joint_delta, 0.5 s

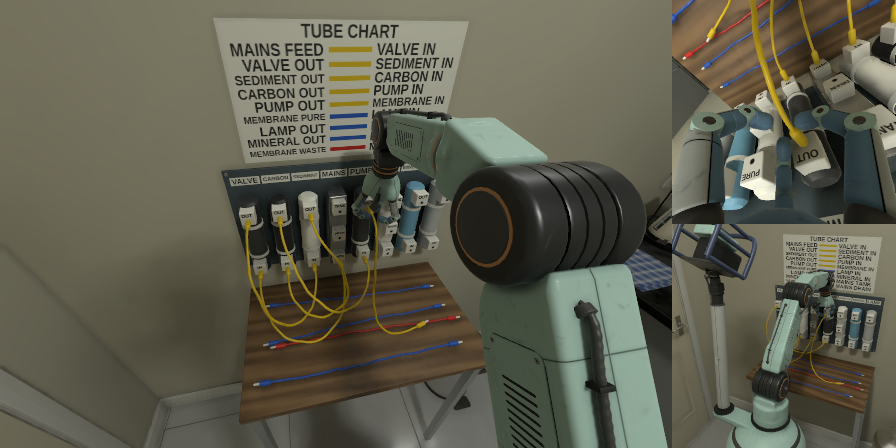R joints -1 26 66 0 70 -33, 610 10 1157, 20 0 -98, 81 56 16, 26, tips 0 -21 133, 19 10 133, -18 10 132. Torso joints 281. Base. Head -8 36. Camera 59 198 1547, 80 -11 -59, -14 -99 0

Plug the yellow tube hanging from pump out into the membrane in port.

R501473531500496499501t500501500i500500500m500500500 B500500500 E500500
